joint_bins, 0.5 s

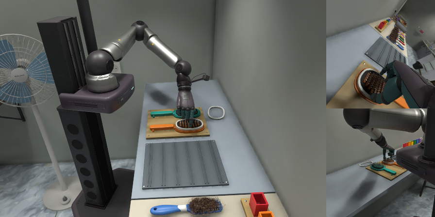R joints -80 79 -71 116 55 43 58, 437 51 45, 0 0 -100, 28 -96 0, 39, tips 15 9 125, 15 82 125, 6 44 74, -10 40 65, -21 39 59. Torso joints 688. Base. Camera 604 -876 647, -26 83 -49, 96 27 -6

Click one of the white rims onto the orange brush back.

131 132 136 126 133 123 130 109 128 128 128 128 130 128 128 128 128 128 128 128 128 128 128 128 128 128 128
